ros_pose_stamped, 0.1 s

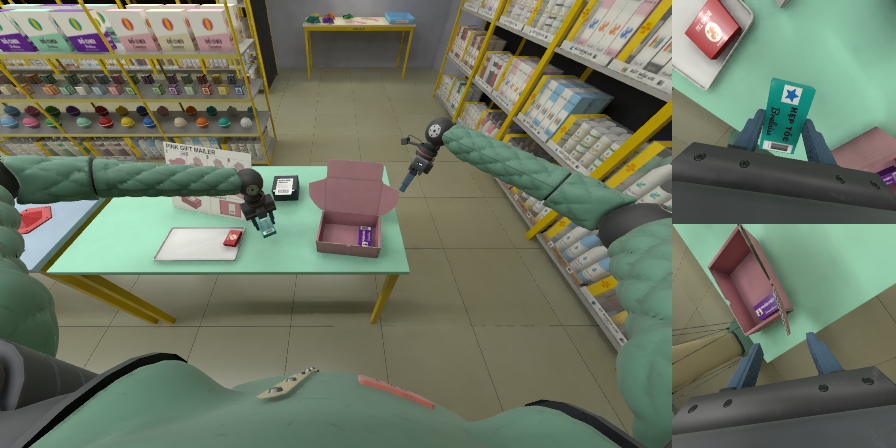R 814 -179 235, -21 35 -91, 90 -29 -32, 61. L 667 343 117, 0 0 -100, 59 -81 0, 51. Base. Head 6 50. Camera 142 10 792, 63 7 -77, 10 -99 0
right_pose: {position: {x: 0.8140, y: -0.1791, z: 0.2348}, orientation: {x: -0.804, y: -0.556, z: -0.011, w: 0.209}}
right_gripper: {position: 0.0610}
left_pose: {position: {x: 0.6674, y: 0.3428, z: 0.1167}, orientation: {x: 0.951, y: 0.309, z: -0.001, w: 0.001}}
left_gripper: {position: 0.0511}
base: {forward: 0.0000, left: 0.0000, turn_left: 0.000}
head: {pan: 0.103, tilt: 0.871}

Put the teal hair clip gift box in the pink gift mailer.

right_pose: {position: {x: 0.8139, y: -0.1791, z: 0.2349}, orientation: {x: -0.804, y: -0.556, z: -0.011, w: 0.209}}
left_pose: {position: {x: 0.6766, y: 0.2857, z: 0.1164}, orientation: {x: 0.967, y: 0.254, z: -0.002, w: 0.002}}
left_gripper: {position: 0.0486}
